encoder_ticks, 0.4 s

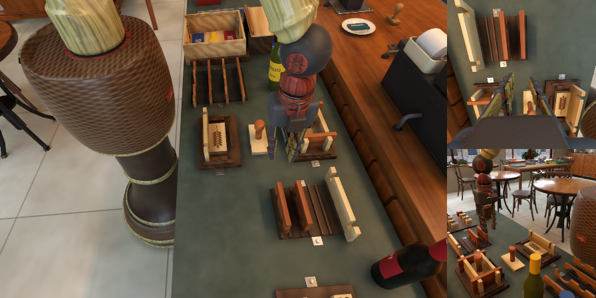R joints 24 29 32 87 0 32 56, 562 -233 133, -1 0 -100, -98 -18 1, 34. Torso joints 365. Camera 490 -616 645, -12 59 -80, 99 12 -6
2318,2381,2409,3043,2045,2409,2684,34,365

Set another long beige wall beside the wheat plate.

2323,2517,2331,2863,2046,2523,2679,34,365
